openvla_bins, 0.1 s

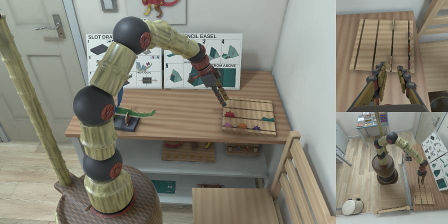R 254 -55 1325, 51 69 52, -10 64 -76, 28. Base. Camera 1691, -4 -76 -65

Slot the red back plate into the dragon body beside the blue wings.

136 131 131 128 132 131 54 128 128 128
